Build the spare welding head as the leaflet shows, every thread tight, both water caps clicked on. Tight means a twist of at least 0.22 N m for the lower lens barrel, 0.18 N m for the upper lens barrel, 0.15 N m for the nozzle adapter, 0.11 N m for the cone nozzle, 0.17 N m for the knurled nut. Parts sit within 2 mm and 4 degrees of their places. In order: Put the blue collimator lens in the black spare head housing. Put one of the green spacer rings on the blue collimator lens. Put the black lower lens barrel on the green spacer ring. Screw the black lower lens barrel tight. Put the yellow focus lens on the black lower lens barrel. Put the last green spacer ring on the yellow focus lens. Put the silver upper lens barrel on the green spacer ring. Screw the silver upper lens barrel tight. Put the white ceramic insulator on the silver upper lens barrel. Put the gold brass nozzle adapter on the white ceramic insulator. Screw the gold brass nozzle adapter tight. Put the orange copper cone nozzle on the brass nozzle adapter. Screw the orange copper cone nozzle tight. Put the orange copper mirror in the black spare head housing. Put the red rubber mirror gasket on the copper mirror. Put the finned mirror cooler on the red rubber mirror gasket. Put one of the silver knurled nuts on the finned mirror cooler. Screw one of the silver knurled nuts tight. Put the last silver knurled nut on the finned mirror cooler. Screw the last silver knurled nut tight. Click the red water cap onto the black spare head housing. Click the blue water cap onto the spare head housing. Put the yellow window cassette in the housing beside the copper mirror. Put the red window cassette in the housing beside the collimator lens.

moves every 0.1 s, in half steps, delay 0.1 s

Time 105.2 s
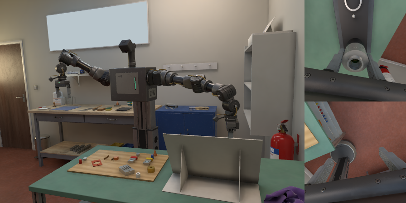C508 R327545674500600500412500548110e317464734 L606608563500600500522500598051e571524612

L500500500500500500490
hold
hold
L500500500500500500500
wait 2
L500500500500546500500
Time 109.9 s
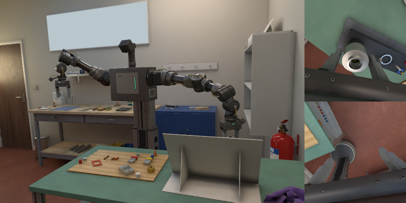C508 R327545674500600500412500548110e317464734 L606608563500600500406500467063e572523612

L500500500500370500500e501496502
L500498500500372500500
L500500500500372500500e499500498
L501500502500370500500
L498500501500370500500e505498504
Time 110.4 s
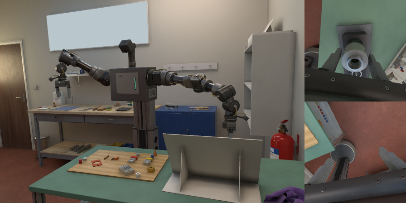C508 R327545674500600500412500548110e317464734 L606608563500600500486500401063e572523612

L499500503500370500500e505498504
L500498500500372500500e499496503
L501498502500370500500
L500500500500372500500e499500498
L500502500500370500500
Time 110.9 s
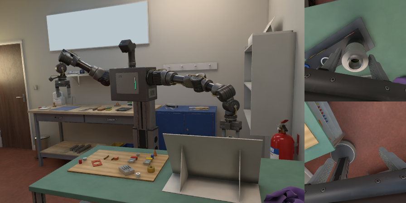C508 R327545674500600500412500548110e317464734 L606608563500600500581500442063e572523612

L500500500500370500500e503496501
L499500503500372500500
L499498503498370501500e506500506
L500500500498370501500e504500502
L500500500500370500500e500498500
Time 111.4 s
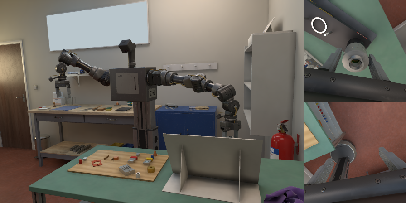C508 R327545674500600500412500548110e317464734 L606608563500600500589500545063e572523612

L499500498500370500500
L500498500500378500460e487510492
L500500500500410500460
L498500501500450500460
L498500501500482500460
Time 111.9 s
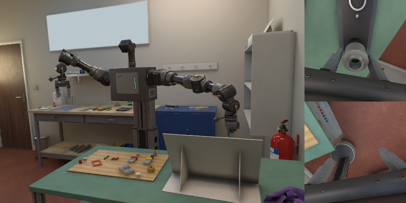C508 R327545674500600500412500548110e317464734 L606608563500600500509500600052e570524611

L498500501500494500490
L500500500500500500490
L498500501500502500490
hold
hold
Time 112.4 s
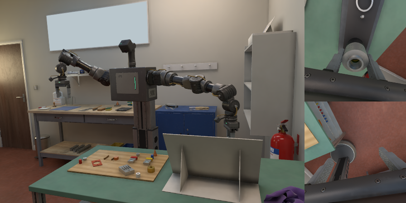C508 R327545674500600500412500548110e317464734 L606608563500600500501500600052e570525611

hold
hold
L500500500500548500500
L500500500500596500500
L500500500500628500500
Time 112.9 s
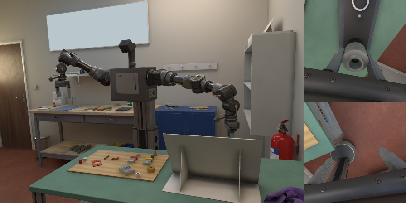C508 R327545674500600500412500548110e317464734 L606608563500600500519500598052e571524611

L500500500500630500500
L500500500500630500500
L498500501500628500500
L498500501500630500500
L498500501500628500500
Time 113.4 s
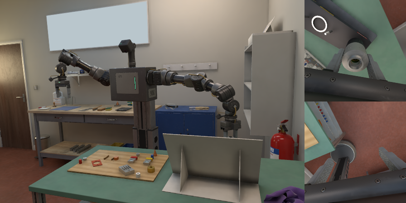C508 R327545674500600500412500548110e317464734 L606608563500600500596500528052e574521613

L500500500500630500500
L500500500500630500500
L500500500500630500500
L500500500500628500500e498500501
L500500500500630500500
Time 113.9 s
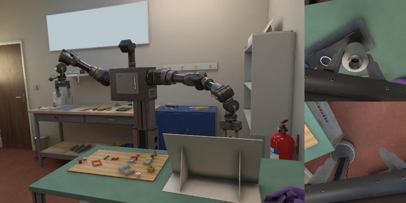C508 R327545674500600500412500548110e317464734 L606608563500600500569500428052e574519614

L500500500500630500500e497502499
L500500500500628500500
L500500500500628500500e499502498
L500500500500628500500e498504501
L500500500500628500500
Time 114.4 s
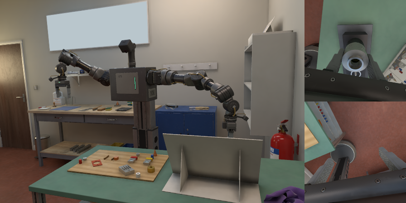C508 R327545674500600500412500548110e317464734 L606608563500600500468500405052e574519614

L500500500500628500500e498500501
L500500500500630500500
L500500500500630500500e499502498
L500500500500630500500
L500500500500630500500e498504501
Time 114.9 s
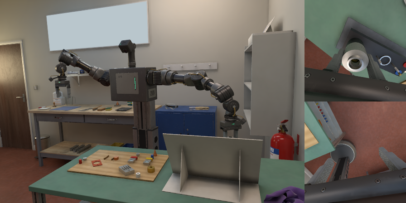C508 R327545674500600500412500548110e317464734 L606608563500600500401500484052e574519614

L500500500498630501500
L500500500500630500500e498500501
L500500500500622500500
L500500500500586500500
L500500500500548500511
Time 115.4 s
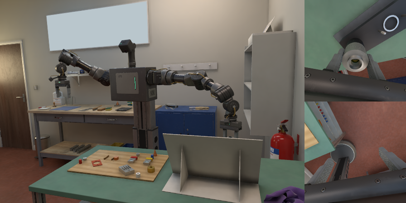C508 R327545674500600500412500548110e317464734 L606608563500600500437500578052e574519614

hold
hold
hold
L500500500500492500500
L500500500500454500500
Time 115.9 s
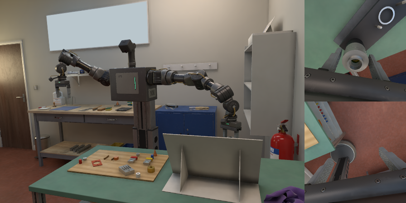C508 R327545674500600500412500548110e317464734 L606608563500600500447500585063e575519614

L500500500500410500500
L500500500500382500500
L498500501500378500500
L498500501500378500500
L500498500500378500500
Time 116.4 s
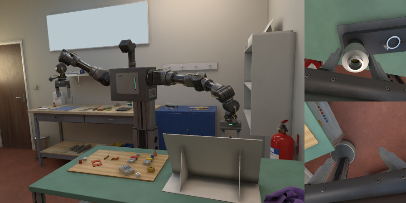C508 R327545674500600500412500548110e317464734 L606608563500600500402500521063e574521613

L500498500500378500500
L500500500500376500500e496506498
L500500500500376500500e502498503
L500500500500378500500
L501500502500376500500e500500500
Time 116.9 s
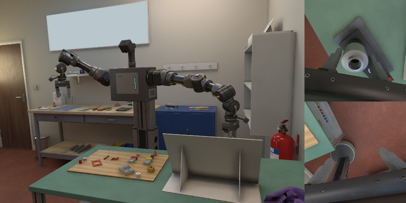C508 R327545674500600500412500548110e317464734 L606608563500600500432500426063e572523612

L499500503500378500500e502502503
L498498501500376500500e505498504
L500500500500376500500e503498501
L500500500500376500500e501500497
L500500500500384500460e499500498
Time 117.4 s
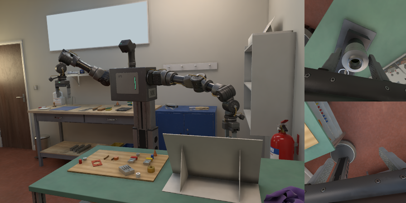C508 R327545674500600500412500548110e317464734 L606608563500600500529500404063e573523613

L500500500500414500460
L500500500500452500460
L498498501500480500460
L500498500500494500490
L500500500500500500490
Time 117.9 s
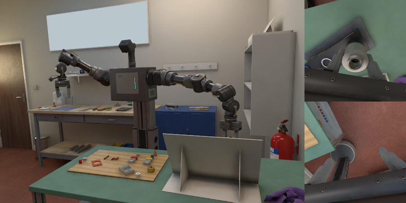C508 R327545674500600500412500548110e317464734 L606608563500600500573500432051e572523612

L500498500500500500490
hold
hold
hold
hold
L500500500500550500500
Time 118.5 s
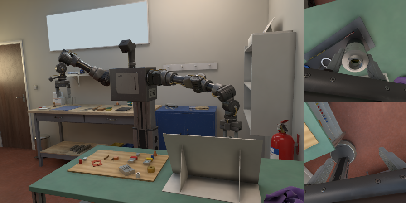C508 R327545674500600500412500548110e317464734 L606608563500600500573500432051e572523612

L500500500500598500500
L500500500500628500500
L500500500500628500500
L500500500500628500500
L500500500500628500500
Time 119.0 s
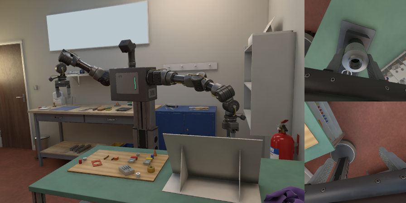C508 R327545674500600500412500548110e317464734 L606608563500600500498500400051e574521614

L500500500500628500500
L500500500500630500500
L500500500500628500500e499500498
L500500500500624500500
L500500500500600500500
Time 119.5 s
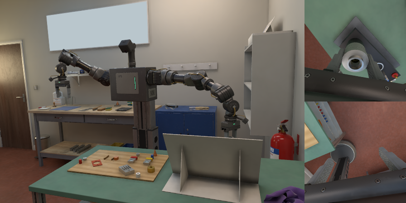C508 R327545674500600500412500548110e317464734 L606608563500600500411500455051e575519614

L500500500500578500500e498500501
L500500500500560500500
L500500500500554500500
L500500500500536500500
hold
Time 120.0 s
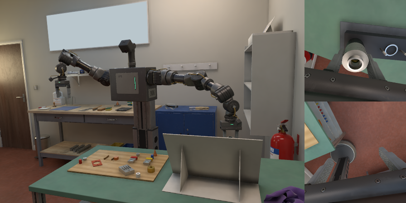C508 R327545674500600500412500548110e317464734 L606608563500600500401500513051e574519614

hold
hold
L499498498500516500500
L499498498500528500500e499502498
L499498498498536501500
L499498498498536501500
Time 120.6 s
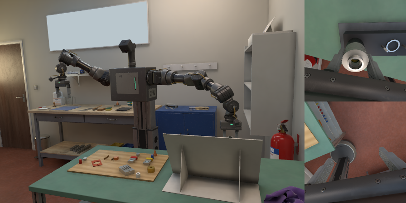C508 R327545674500600500412500548110e317464734 L606608563500600500403500524051e574519614

L499498498500526500500
hold
hold
hold
L500500500498506501511
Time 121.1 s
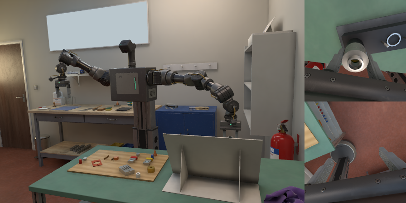C508 R327545674500600500412500548110e317464734 L606608563500600500407500538051e574519614

hold
hold
L500500500500504500500
hold
hold
L501490502
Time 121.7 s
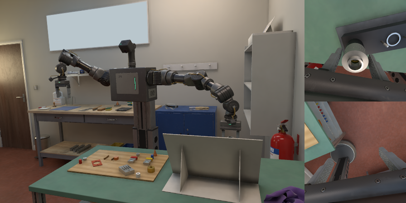C508 R327545674500600500412500548110e317464734 L606608563500600500408500540062e575519614

L499472503
L498448501
L494426499500498500500
L474420493500494500500
L441430486502488499500
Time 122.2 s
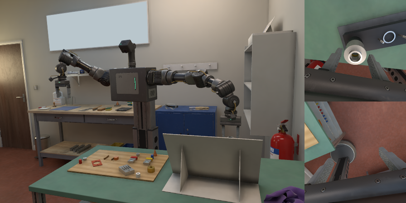C508 R327545674500600500412500548110e317464734 L606600563500600499408500540062e576515615

L406452477502484499500
L385474470502482499500
L376492467501478502500
L370504465501476502500
L371512467501476502500
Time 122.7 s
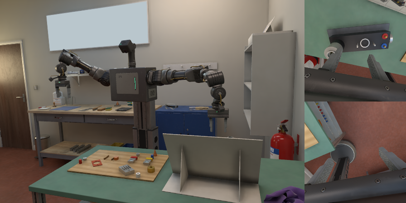C508 R327545674500600500412500548110e317464734 L584589557500600500404501527062e576509616

L370516465500474500500
L373516466500474500500e446494457
L370516465498474501500
L371514467499474503500
L371516467501474502500e424498454
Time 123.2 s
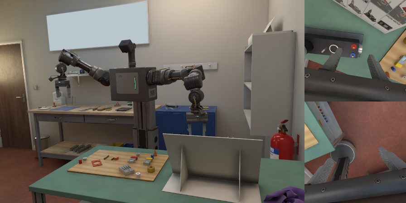C508 R327545674500600500412500548110e317464734 L553592549501600500400501506062e564508606

L373516466501476502500e412494452
L373514466500478500500e408502455
L384512468500482500500e410510461
L396512472500486500500
L422512479500490500500
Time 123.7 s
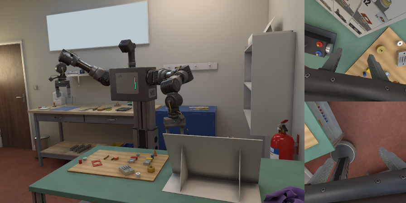C508 R327545674500600500412500548110e317464734 L522596541500600500401500486062e543509595

L446508487498492501500
L471506492
hold
L499502498
L500500500
